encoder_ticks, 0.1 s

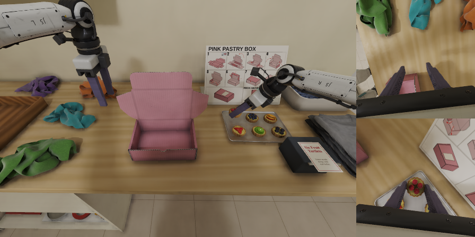R joints 91 39 -107 58 -65 52 -34, 675 -267 58, 34 33 -88, 70 -71 0, 54. L joints 109 26 -115 52 -69 89 -68, 610 274 184, 1 4 -100, 100 -1 0, 64. Torso joints 371. Base. Camera 152 1 505, 73 1 -69, 1 -100 0
3079,2492,835,2705,1307,2640,1658,54,3291,2341,742,2639,1266,3062,1273,64,371,0,0,2048

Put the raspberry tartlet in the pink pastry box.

3131,2529,801,2823,1277,2625,1746,53,3292,2342,742,2642,1266,3061,1274,64,371,0,0,2048
